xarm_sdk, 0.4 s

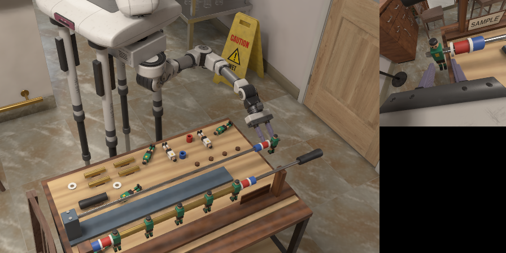R 761 191 108, 79 -30 -53, -35 -94 0, 39. Base. Camera 1338 -1047 1371, -47 57 -68, 75 66 4
arm.set_servo_cartesian([761.5, 190.8, 108.2, 179.9, -58.0, -20.3])
arm.set_gripper_position(303)
base.move(0.0, 0.0, 0.0)

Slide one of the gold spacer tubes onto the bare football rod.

arm.set_servo_cartesian([697.5, 141.4, 133.1, 185.0, -52.3, -27.6])
arm.set_gripper_position(264)
base.move(0.1, -0.1, 0.0)
